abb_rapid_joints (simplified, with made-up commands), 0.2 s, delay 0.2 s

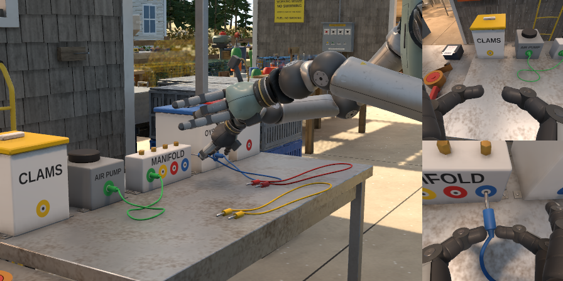R joints 37 26 -52 86 6 -80 149, 707 -230 890, 62 -37 -69, -38 -91 15, 9, tips 0 -16 130, 23 78 145, 0 10 132, -23 89 140. L joints -21 59 26 127 -37 -21 156, 576 387 1101, 90 -20 -38, -27 -95 -14, 22, tips 0 21 129, 23 -99 132, 0 -19 131, -23 -100 131. Torso joints 787. Base. Camera 261 1672 1286, 22 -96 -17, -98 -22 0
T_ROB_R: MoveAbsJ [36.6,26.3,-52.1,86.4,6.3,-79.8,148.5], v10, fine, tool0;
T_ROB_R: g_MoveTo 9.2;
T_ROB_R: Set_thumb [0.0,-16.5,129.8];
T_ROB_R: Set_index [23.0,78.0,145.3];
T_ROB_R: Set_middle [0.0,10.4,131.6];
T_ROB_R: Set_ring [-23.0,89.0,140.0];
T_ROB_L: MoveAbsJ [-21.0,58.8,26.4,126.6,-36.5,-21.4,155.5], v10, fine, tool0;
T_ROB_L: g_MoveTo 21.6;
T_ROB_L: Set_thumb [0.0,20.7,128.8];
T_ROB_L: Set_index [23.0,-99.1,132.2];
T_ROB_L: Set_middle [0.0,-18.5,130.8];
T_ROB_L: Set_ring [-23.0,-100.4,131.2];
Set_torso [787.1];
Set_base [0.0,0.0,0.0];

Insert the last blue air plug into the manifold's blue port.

T_ROB_R: MoveAbsJ [36.5,26.1,-52.3,85.5,6.4,-78.9,148.5], v30, fine, tool0;
T_ROB_R: g_MoveTo 0.0;
T_ROB_R: Set_thumb [0.0,-8.2,124.6];
T_ROB_R: Set_index [23.0,77.9,145.4];
T_ROB_R: Set_middle [0.0,-2.6,123.6];
T_ROB_R: Set_ring [-23.0,89.4,140.0];
T_ROB_L: MoveAbsJ [-20.9,58.9,26.3,126.5,-36.5,-21.3,155.5], v10, fine, tool0;
T_ROB_L: Set_thumb [0.0,20.8,129.1];
T_ROB_L: Set_index [23.0,-103.2,128.2];
T_ROB_L: Set_middle [0.0,-19.1,130.8];
T_ROB_L: Set_ring [-23.0,-103.1,128.6];
Set_base [0.0,-0.1,0.0];
